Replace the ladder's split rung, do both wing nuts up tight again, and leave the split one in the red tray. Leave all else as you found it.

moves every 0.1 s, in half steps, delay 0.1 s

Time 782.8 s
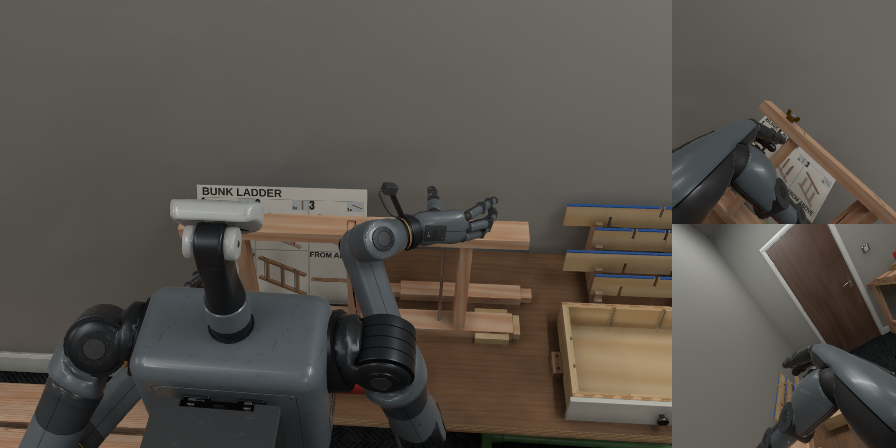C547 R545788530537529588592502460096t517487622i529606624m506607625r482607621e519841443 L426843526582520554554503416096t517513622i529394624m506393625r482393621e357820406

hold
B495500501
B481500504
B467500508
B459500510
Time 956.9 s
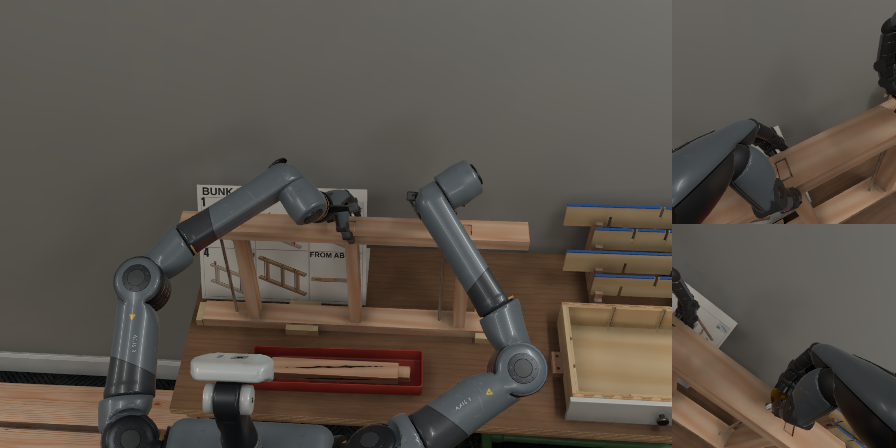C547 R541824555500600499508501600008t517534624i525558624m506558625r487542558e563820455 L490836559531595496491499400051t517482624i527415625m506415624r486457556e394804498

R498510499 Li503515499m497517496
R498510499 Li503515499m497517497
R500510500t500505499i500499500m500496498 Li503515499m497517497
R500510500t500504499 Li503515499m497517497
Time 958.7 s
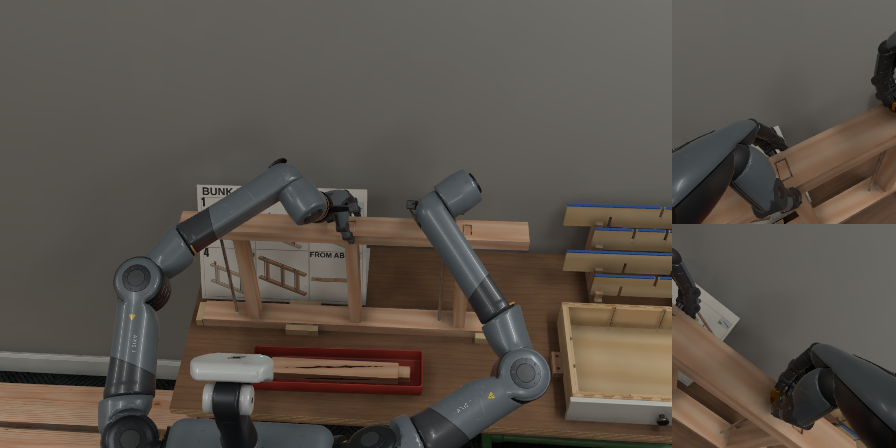C547 R541829555500600499508501600010t517532624i525559624m506559624r487542560e565822454 L490836559531595496491499400051t517482624i527415625m506415624r486457556e394804498

Rt500496500i500504500m500505501 Li503515499m497517497
Rt500491500i501510500m500513501r500499503 Li503515499m497517497
Rt500487499i501515500m500519500r500499505 Li503515499m497517497
Rt500485499i502516500m500524499r500499505 Li503515499m497517497
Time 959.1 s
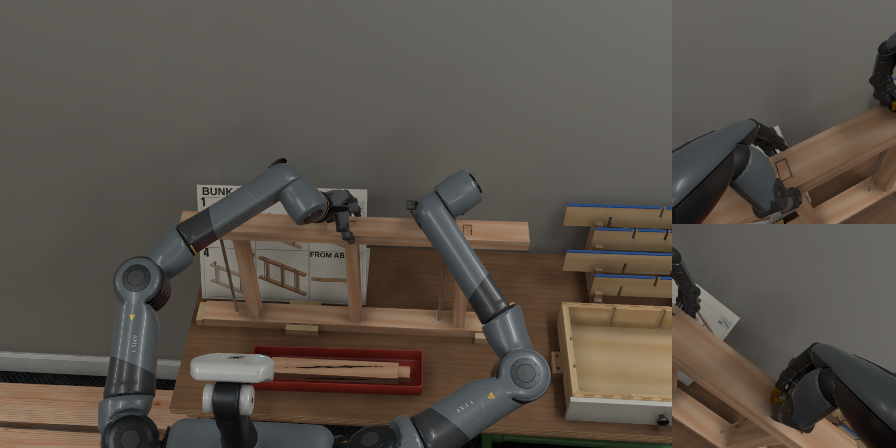C547 R541829555500600499508501600019t517528624i525564624m506563624r487541561e565822454 L490836559531595496491499400051t517482624i527415625m506415624r486457556e394804498

Rt500489500m500512500 Li503515499m497517497
Rt500494500m500503501r500500502 Li503515499m497517497
Li503515499m497517497
Li503515499m497517496
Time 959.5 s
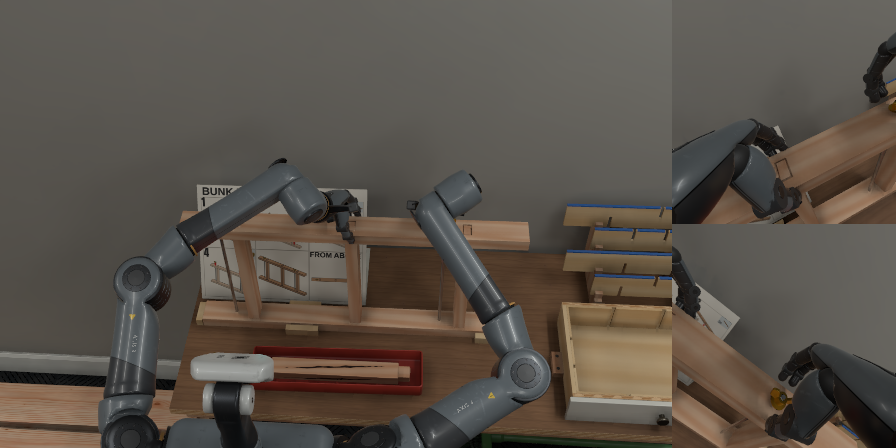C547 R541830555500600499508501600052t517513624i527580624m506583624r487540566e565822453 L490836559531595496491499400051t517482624i527415625m506415624r486457556e394804498

Rm500499500 Li503515499m497517496
Li503515499m497517497
Li503515499m497517497
R500496500 Li503515499m497517497
R500488500 Li503515499m497517497
R499478497500504500500 Li503515499m497517497
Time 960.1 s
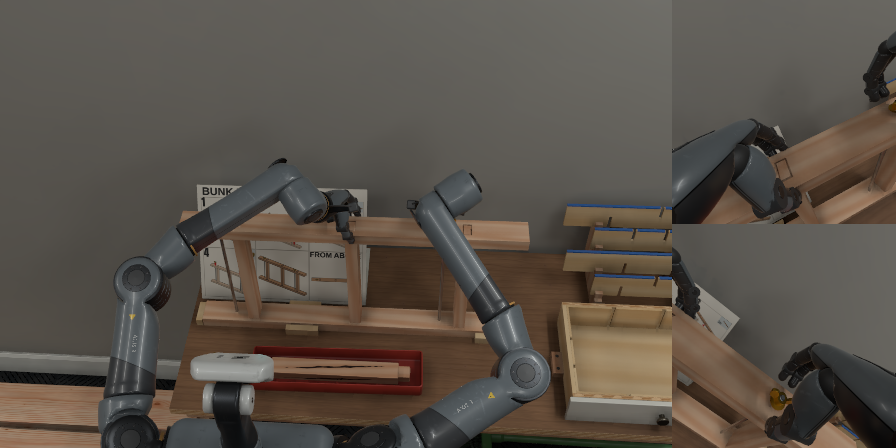C547 R541829555500600499508501600051t517513623i527580624m506581625r487540567e565822454 L490836559531595496491499400051t517482624i527415625m506415624r486457556e394804498

R497468492500510500500 Li503515499m497517497
R498464488500518500500 Li503515499m497517497
R498466484500524500500 Li503515499m497517497
R498474484501524498500 Li503515499m497517497
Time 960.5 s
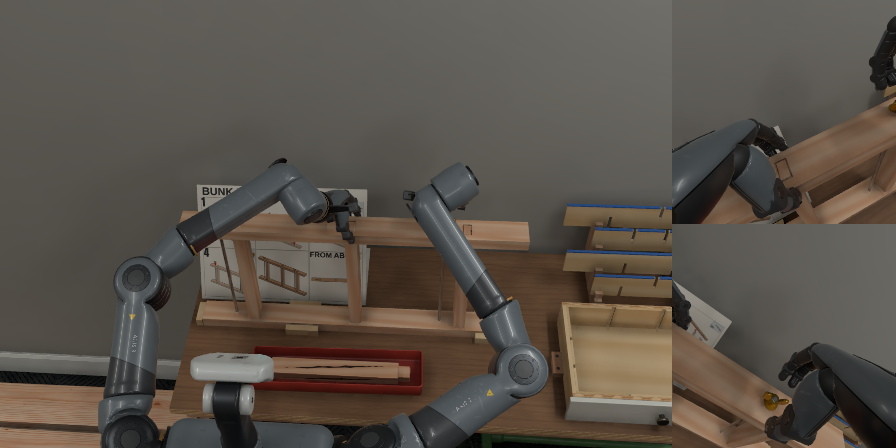C547 R541822553500600499518501598051t517513623i527580624m506581625r487540567e564820455 L490836559531595496491499400051t517482624i527415625m506415624r486457556e394804498

R498482488501518498500 Li503515499m497517497
R500490494500510500500 Li503515499m497517496
Li503515499m497517496
Li503515499m497517497
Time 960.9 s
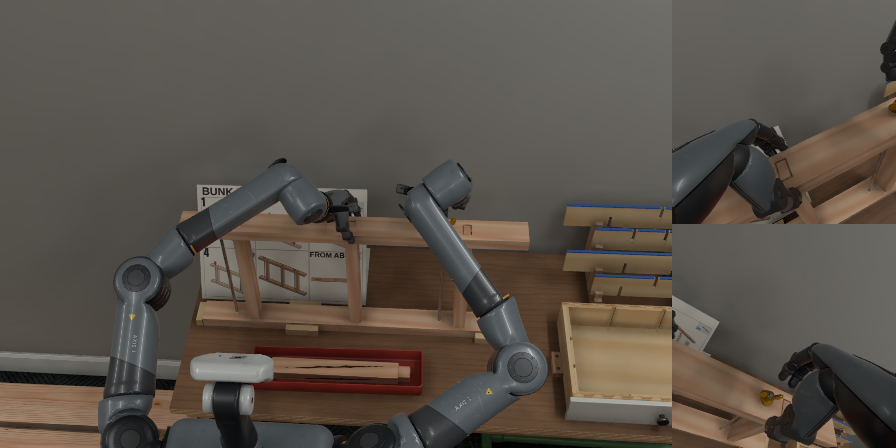C547 R541819551500600500529500596051t517513623i527580624m506581625r487540567e563818455 L490836559531595496491499400051t517482624i527415625m506415624r486457556e394804498

Li503515499m497517497
Li503515499m497517497
Rt500499501i500502501m500498499 Li503515499m497517497
Rt500492501i501509502m500485493 Li503515499m497517497
Rt500483500i501518501m500471478 Li503515499m497517497
Rt501478498i502517499m500468461 Li503515499m497517497
Rt500482497i501514497m500479461 Li503515499m497517497
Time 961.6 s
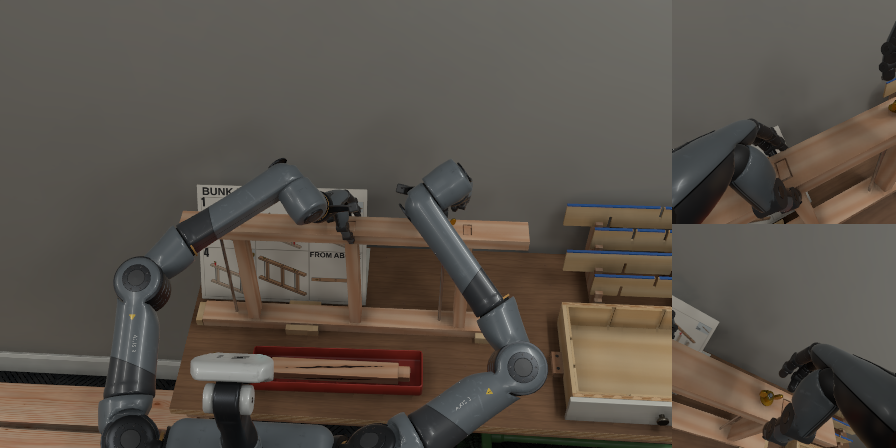C547 R541819551500600500529500596056t516505624i528591627m506564616r487540567e563818455 L490836559531595496491499400051t517482624i527415625m506415624r486457556e394804498

Rt500490498i501508498m500492478 Li503515499m497517497
Rt500496499m500498492 Li503515499m497517497
Rm500500495 Li503515499m497517497
Li503515499m497517497
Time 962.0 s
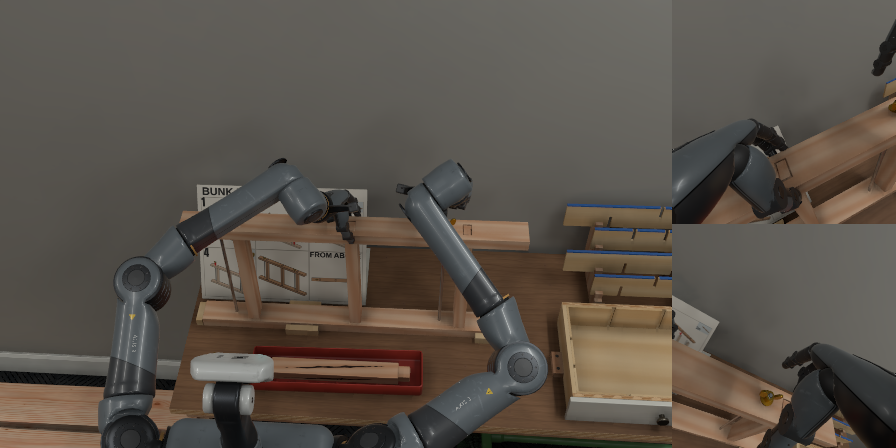C547 R541819551500600500529500596071t516487622i529606624m506543579r487540567e563818455 L490836559531595496491499400051t517482624i527415625m506415624r486457556e394804498

Li503515499m497517497
Li503515499m497517497
Li503515499m497517497
Li503515499m497517497
Li503515499m497517497
Li503515499m497517497
Li503515499m497517497
Li503515499m497517497
Li503515499m497517497
Li503515499m497517497
Li503515499m497517497
Li503515499m497517497
Li503515499m497517497
Li503515499m497517497
R498502499t500509502i500497501 Li503515499m497517497
R496506500t500515502i499491502e502496496 Li503515499m497517497
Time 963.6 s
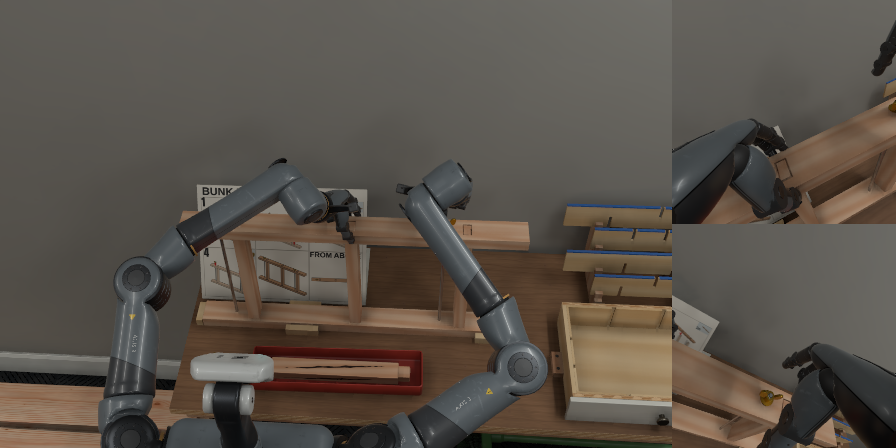C547 R541819551500600500529500596071t517487622i529605624m506544575r487540567e563818455 L490836559531595496491499400051t517482624i527415625m506415624r486457556e394804498

R494514500t500516501i499489501 Li503515499m497517497
R494520498t500512500i499488500 Li503515499m497517497
R498524499t500510500i499490500 Lt503468491i503515499m497517497
R500524500t500507500i499489500 Li503515499m497517496
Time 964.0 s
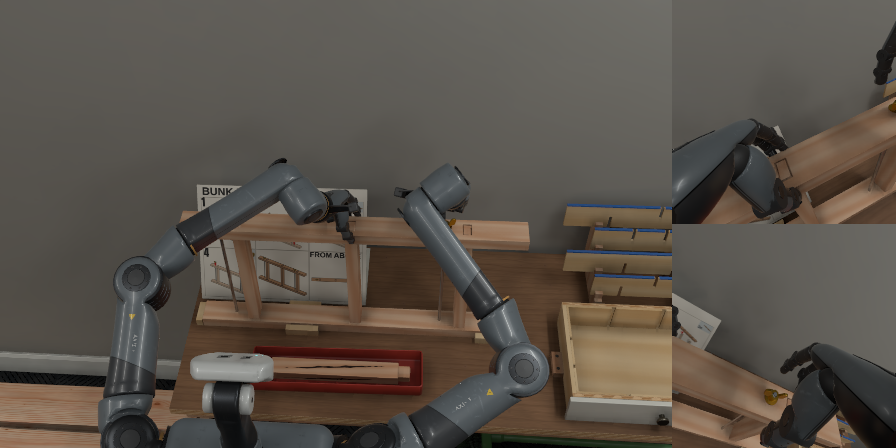C547 R540822551500600500529500596047t517504624i528593625m506544575r487540567e564818454 L490836559531595496491499400051t517482624i527415625m506415624r486457556e394804498

R500524500t500506500i500499500 Li503515499m497517496
R500520500t501512499i500494500m500500499r500500499 Li503515499m497517497
R503514497t500501500i500499500m500500501r500500501 Li503515499m497517497
R516508492t500499500i500496500m500500501r500500501 Li503515499m497517497
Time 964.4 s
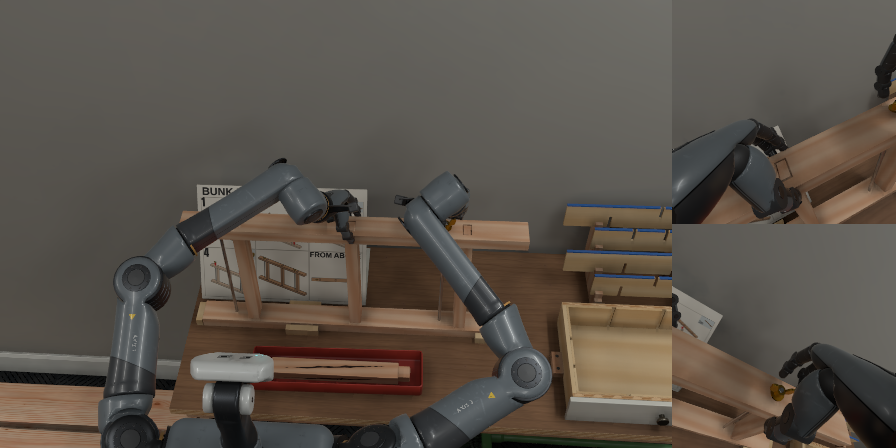C547 R540827551500600500529500596034t517514624i527586625m506544575r487540566e565820452 L490836559531595496491499400051t517482624i527415625m506415624r486457556e394804498

R526502485t499497500i500500499 Li503515499m497517497
R526500474t500511499i499488499m500500498r500500498 Li503515499m497517497
R516500468t500499500i500498500m500500499r500500499 Li503515499m497517497
R497498464t500506500i499492500m500500499r500500499 Li503515499m497516497
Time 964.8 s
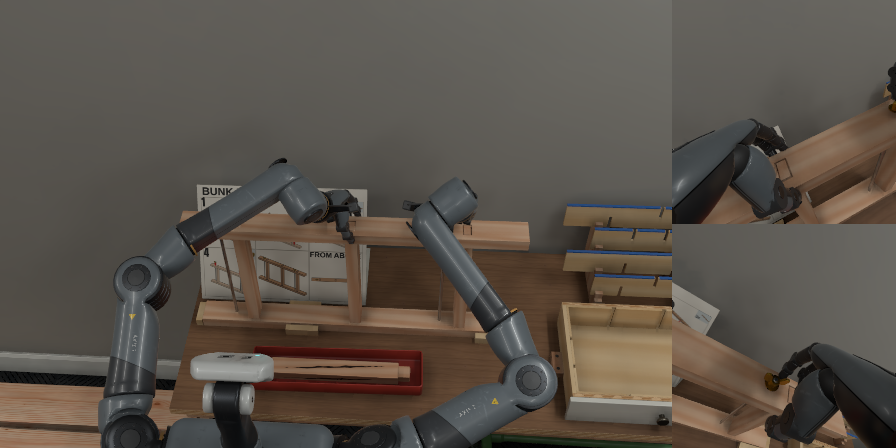C547 R545828548500600500529500596030t517516623i527582625m506544575r487540567e567819447 L490836559531595496491499400051t517482624i527415625m506415624r486457556e394804498

R482498464t500494500i500499500m500500501r500500501 Li503514499m497516497
R469498476 Li503514499m497516497
R460500492 Li503515499m497517497
R460500512i500498500 Li503515499m497517497
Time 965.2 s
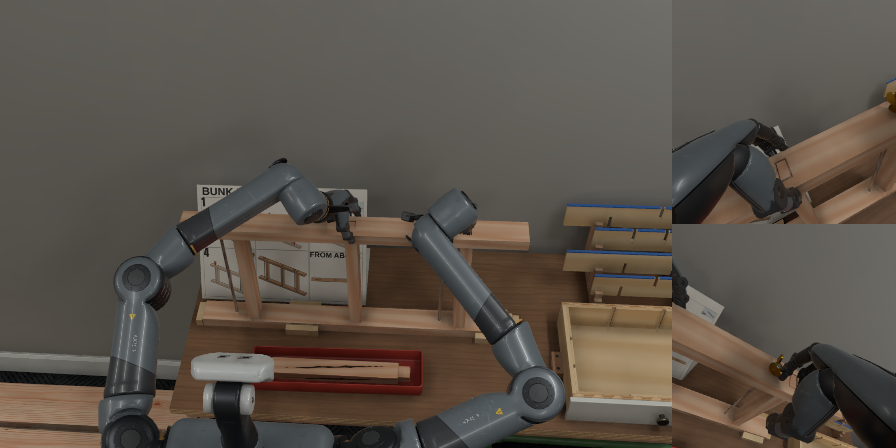C547 R542828541501600500529500596030t517515623i527581625m506544575r487540567e569818442 L491836559531595496491499400051t517482624i527414625m506415624r486457556e393804498

R465500527 Li503515499m497517497
R480502537 Li503515499m497517496
R498504540 Li503515499m497517496
R518504536i500502500 Li503515499m497517496
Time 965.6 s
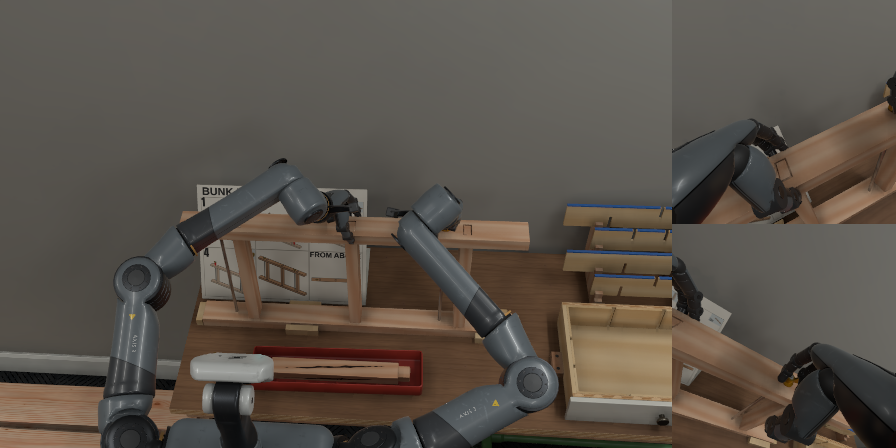C547 R536828545500600500529500596030t517514623i526577625m506544575r487540567e567820449 L490836559531595496491499400051t517482624i527414625m506415624r486457556e394804498

R531504524i500503500 Lt504468491i503515499m497517497
R538502507i500504500e504496491 Li503515499m497517497
R538500492i500504500e508488475 Li503515499m497517497
R532498474i500504500e512492466 Li503515499m497517497
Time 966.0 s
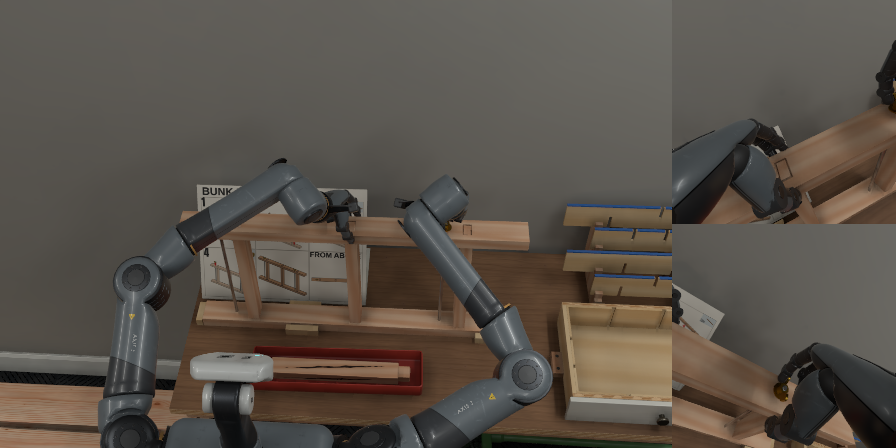C547 R541829551500600499529501596031t517513623i526577625m506544575r487540567e566820451 L490836559531595496491499400051t517482624i527415625m506415624r486457556e394804498

R522498464e513494462 Li503515499m497517497
R503498460e511490463 Li503515499m497517496
R483498463i500497499 Li503515499m497516496
R469500476i500495499 Li503515499m497516497
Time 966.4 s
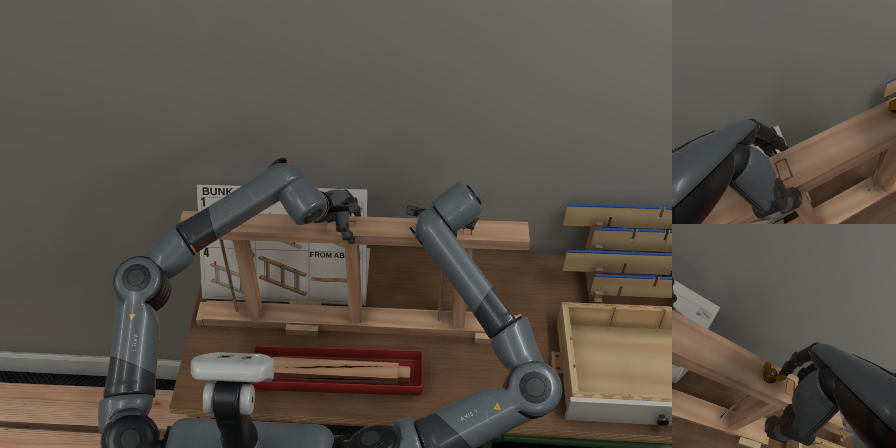C547 R545829544500600500529500596035t517513623i527585625m506544575r487540567e568818444 L490836559531595496491499400051t517482624i527415625m506415624r486457556e393804498

R461500490i499493500 Li503514499m497516497
R455500509i499493500 Li503514499m497516497
R462500523i499494500 Li503515499m497517497
R479502535i500497500 Li503515499m497517497
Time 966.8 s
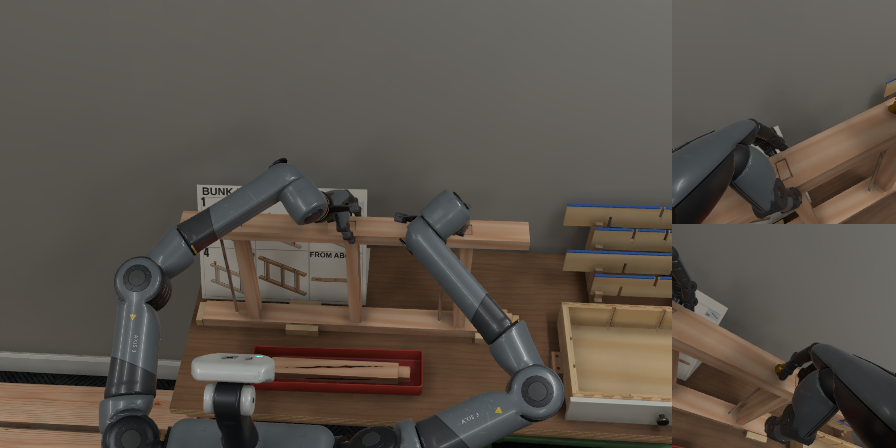C547 R539829542501600500530500595032t517513623i527579625m506544575r487540567e568818444 L491836559531595496491499400051t517482624i527414625m506415624r486457556e394805498

R494504536 Li503515499m497517496
R499504523i500502501 Li503515499m497517496
R501504509i500504501 Li503515499m497517496
Ri501505501 Li503515499m497517497
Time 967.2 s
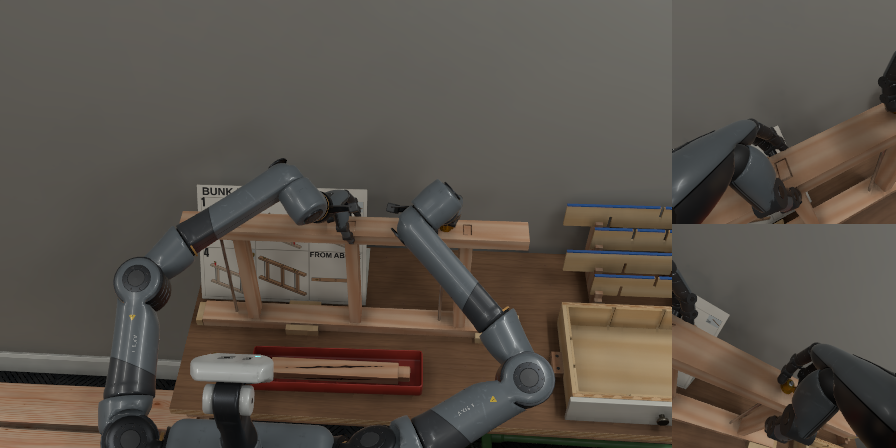C547 R536828548500600500529500596029t517513623i526574624m506544575r487540567e566820450 L490836559531595496491499400051t517482624i527414625m506415624r486457556e394805498

Ri501505500 Li503515499m497517497
Ri501505500 Li503515499m497517497
Ri501505500 Li503515499m497517496
R510500508 Li503515499m497517496
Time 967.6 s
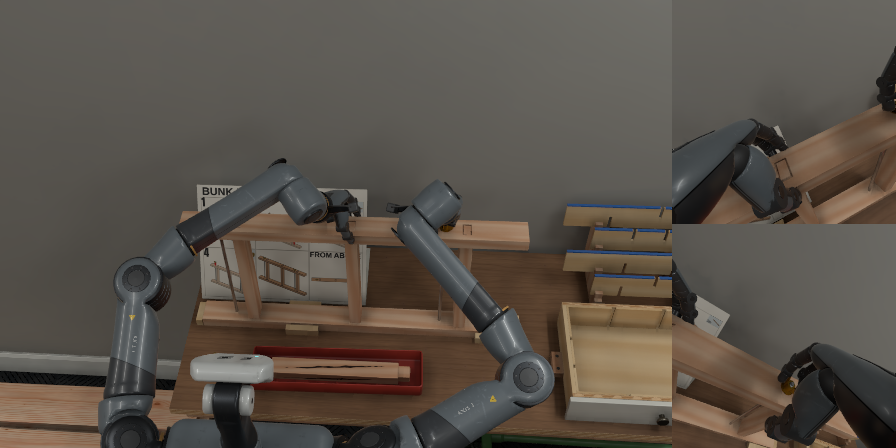C547 R536829548501600500529500596031t517513623i526578625m506544575r487540567e566820451 L490836559531595496491499400051t517482624i527414625m506415624r486457556e394805498

R521500517i500504500 Lt503468491i503515499m497517497
R531500513 Li503515499m497517497
R538500503 Li503515499m497517497
R536500487 Li503515499m497517496
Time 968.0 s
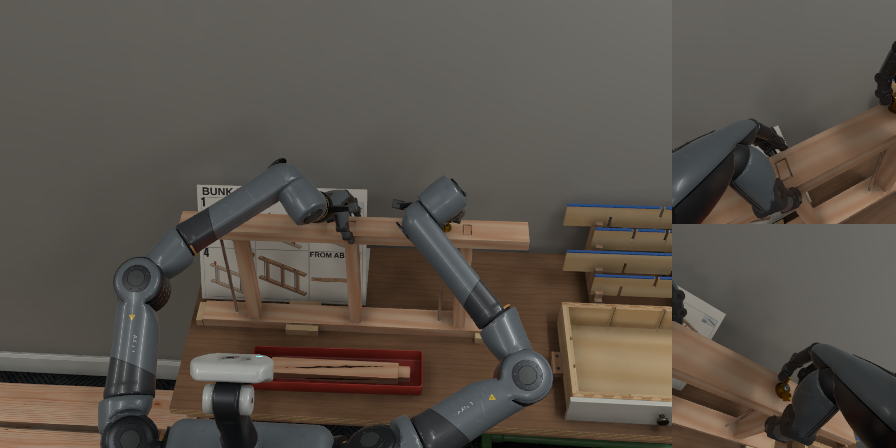C547 R540829550500600499529500596032t517513623i527580625m506544575r487540567e566820451 L490836559531595496491499400051t517482624i527414625m506415624r486457556e394805498

R527500470 Li503515499m497517496
R510498461i500499500 Li503515499m497517496
R493498460i500497500 Li503515499m497516497
R476498469i500495500 Li503515499m497516497
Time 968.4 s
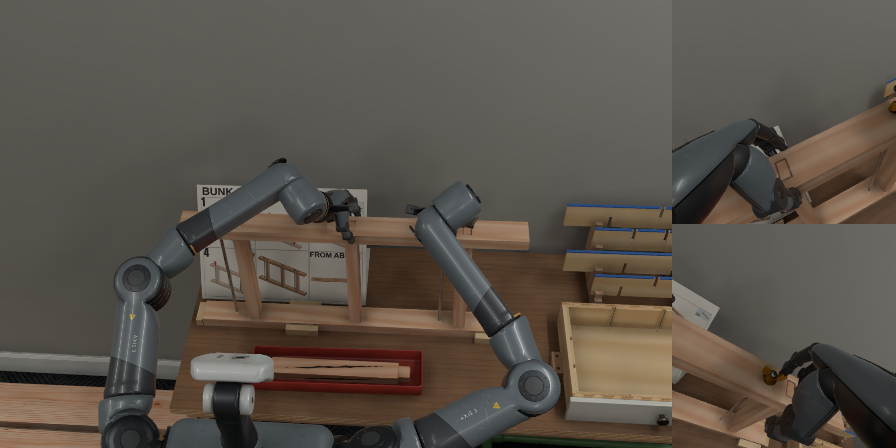C547 R545829545500600500529500596035t517513623i527585625m506544575r487540567e568819445 L490836559531595496491499400051t517482624i527415625m506415624r486457556e394805498

R465498481i499493500 Li503514499m497516497
R457500499i499492500 Li503515499m497516497
R456500517i499493500e490498530 Li503515499m497517497
R468500530i500496500e488504538 Li503515499m497517497
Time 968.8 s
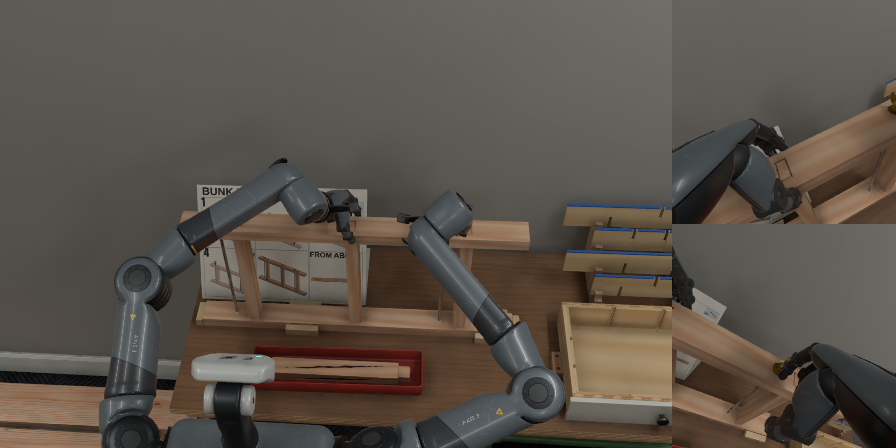C547 R540829541501600500530500595033t517513623i527580625m506544575r487540567e569819443 L491836559531595496491499400051t517482624i527414625m506415624r486457556e394805498

R485502537e487510542 Li503515500m497517497
R504504538e488510534 Li503515499m497517496
R521504533i500503500e491504522 Li503515499m497517497
R533504520i501505500 Li503515499m497517497
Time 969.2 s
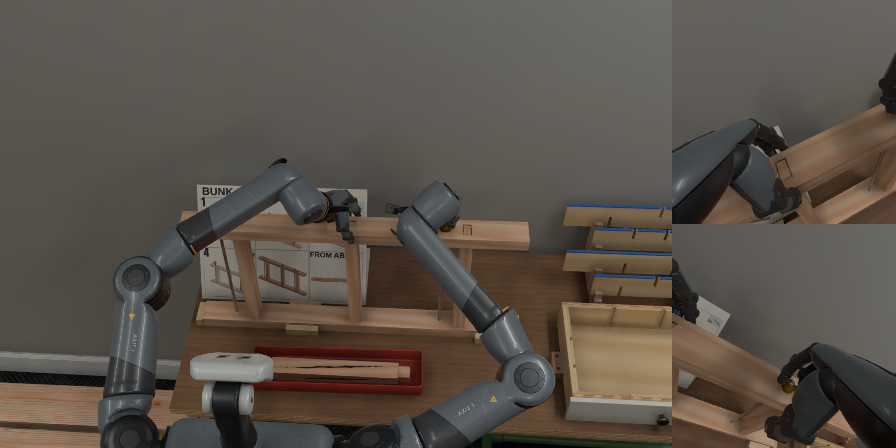C547 R537829548500600500529500596029t517513623i526574625m506544575r487540567e566820451 L490836559531595496491499400051t517482624i527414625m506415624r486457556e394804498

R540502503 Li503515499m497517497
R537500485i501505500 Li503515499m497517497
R529498471i500504500 Li503515499m497517497
R513498462i500502500 Li503515499m497517497
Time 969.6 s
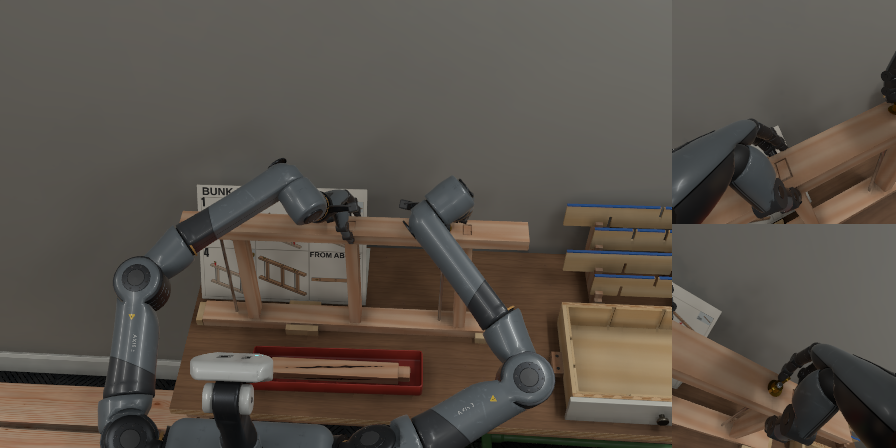C547 R543829550500600500529500596032t517513623i527580625m506544575r487540567e567820449 L490836559531595496491499400051t517482624i527415625m506415624r486457556e393804498

R497498460i500499500 Li503515499m497517497
R479500467i500496500 Li503515499m497517497
R465498479i499494500 Li503515499m497516497
R458500496i499492500 Li503515499m497517497
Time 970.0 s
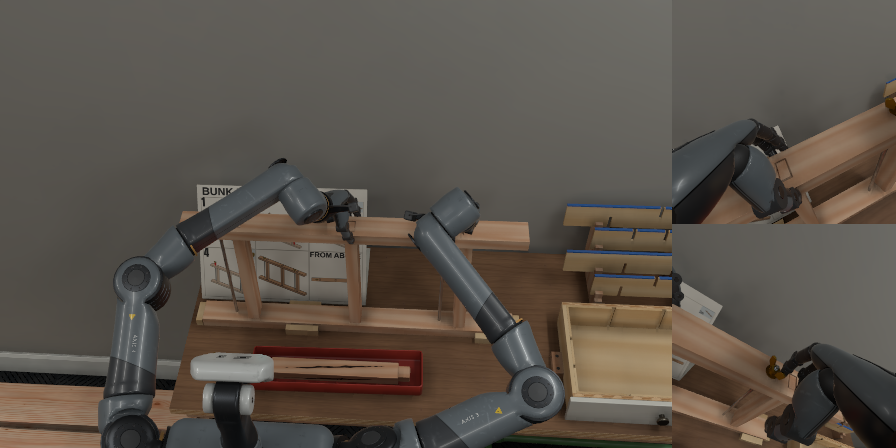C547 R544829542501600500529500596035t517513623i527586625m506544575r487540567e569818442 L490836559531595496491499400051t517482624i527415625m506415624r486457556e393804498

R456500512i499492500 Li503515499m497517497
R466500529 Li503515499m497517497
R482502538 Li503515499m497517497
R501504539i500501500 Li503515499m497517497
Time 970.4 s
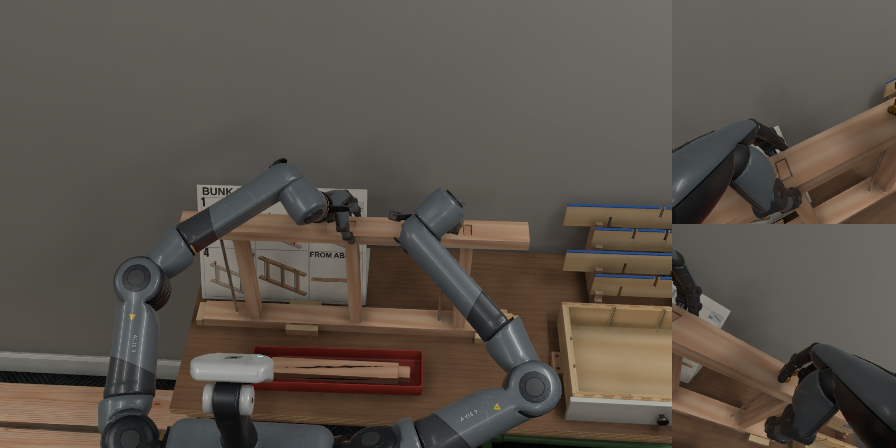C547 R537829544501600500530500595030t517513623i526576625m506544575r487540567e568819447 L490836559531595496491499400051t517482624i527414625m506414625r486457556e394804498

R519504534i500503500 Li503515499m497517497
R530504521i500505500 Li503515499m497517497
R537502505i501506500 Li503515499m497517497
R529500497i501506500 Li503515499m497517497
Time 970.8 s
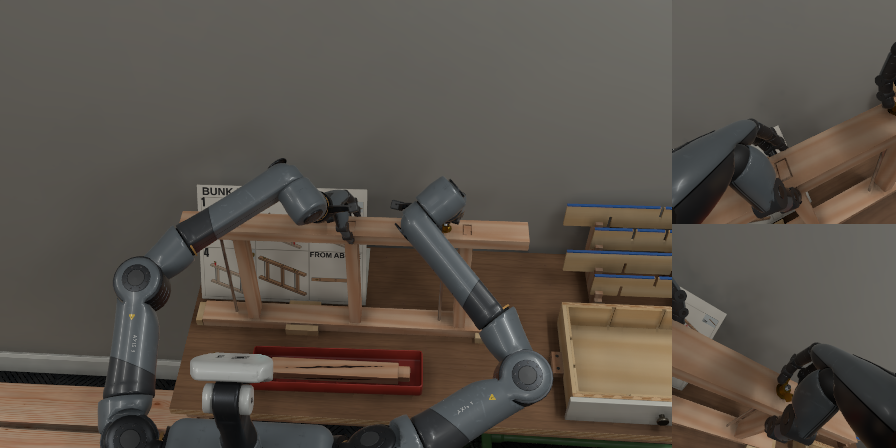C547 R539829550500600499529500596030t517513623i526575625m506544575r487540567e566821452 L490836559531595496491499400051t517482624i527414625m506415625r486457556e394804498

Li503515499m497517497
Li503515499m497517497
R501498498 Li503515499m497517497
Ri500500501 Li503515499m497517497
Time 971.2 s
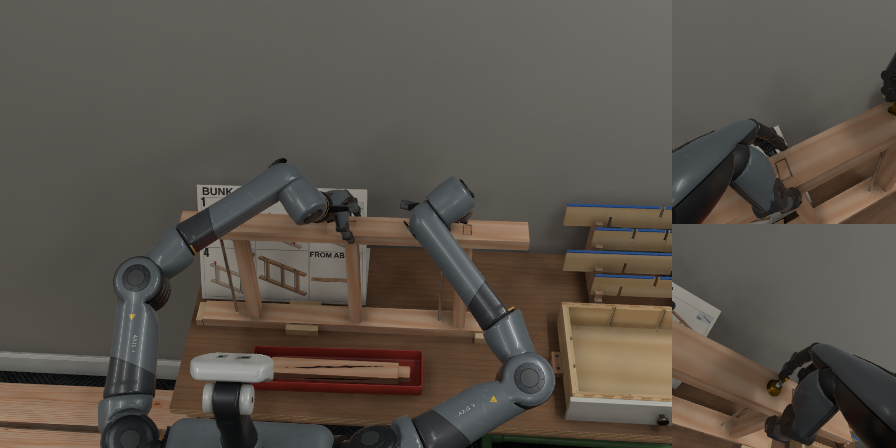C547 R543829550500600499529500596033t517513623i527581625m506544575r487540567e566821450 L490836559531595496491499400051t517482624i527414625m506415625r486457556e394804498

R503498497 Li503515499m497517497
R507500494i500499500 Li503515499m497517497
R508500490i500498500 Li503515499m497517497
R508500490i500497500 Lt504468491i503515499m497517497
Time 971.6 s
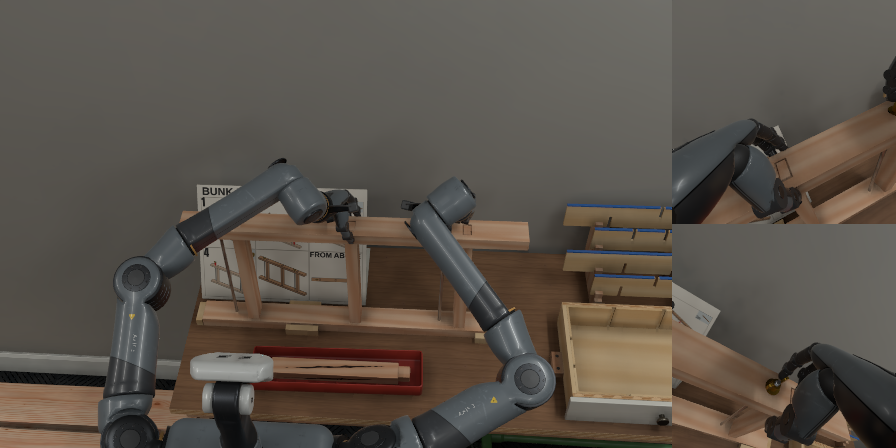C547 R544829550500600500529500596033t517513623i527582625m506544575r487540567e567820450 L490836559531595496491499400051t517482624i527414625m506415625r486457556e394804498

R506500490 Li503515499m497517497
R505500487i500496500 Li503515499m497517497
R505500487i500495500 Li503515499m497517497
R504500486 Li503515499m497517496
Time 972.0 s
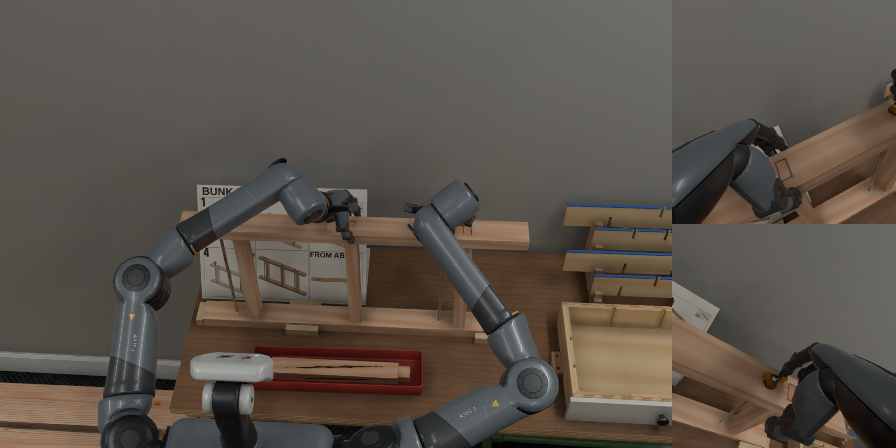C547 R545829548500600500529500596034t517513623i527583625m506544575r487540567e568820447 L490836559531595496491499400051t517482624i527415625m506415625r486457556e394804498

R502500486i499494499 Li503515499m497517496
R499500487i499493499 Li503514499m497516496
R499500487i499491499 Li503514499m497516497
R502500501 L500496500i503514499m497516497
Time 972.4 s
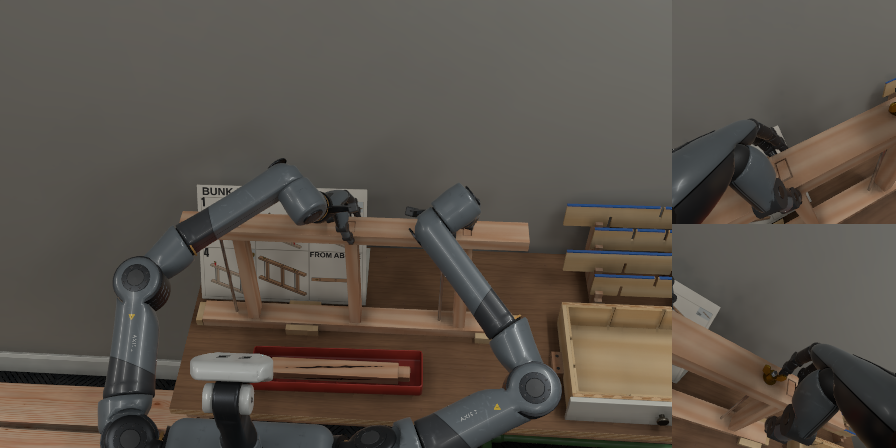C547 R545829545500600500529500596035t517513623i527585625m506544575r487540567e568820445 L490836559531595496490499400051t517482624i527415625m506415624r486457556e393804498

Ri499488499 Li503514499m497515497
Ri499489499 Li503514499m497516497
Ri499490499 Li503514499m497516497
Ri499490499 Li503514499m497516497
